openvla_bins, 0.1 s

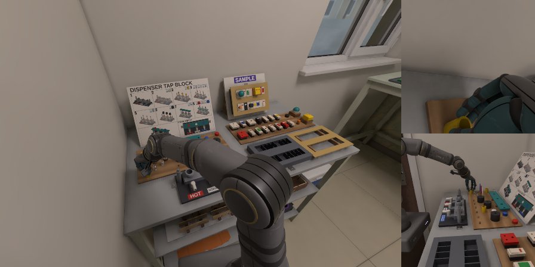R -222 154 613, 0 79 61, -86 -31 40, 15, tips 13 24 105, 18 50 105, 3 53 106. Camera 539, 0 -79 -62

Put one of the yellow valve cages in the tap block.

129 125 125 128 128 128 2 128 128 128 128 128 128 128 128 128
